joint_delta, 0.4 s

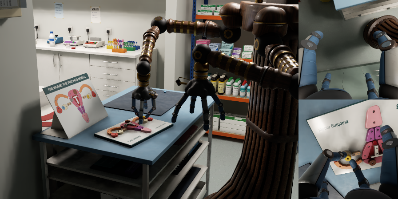R joints 33 96 -119 106 88 -60 87, 632 -126 63, 0 0 -100, 96 -27 0, 18, tips 0 -20 178, 126 0 172, 0 18 178, -135 0 167. L joints 86 77 -83 131 84 -103 132, 479 432 234, 0 0 -100, -2 -100 0, 195, tips 0 110 179, 110 0 179, 0 -110 179, -110 0 179. Torso joints 405. Base. Camera 964 1904 774, -17 -94 -29, -98 17 1

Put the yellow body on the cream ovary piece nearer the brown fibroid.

R498489494493490504500485t500503499i500500500m500496498r500500500 B500500500
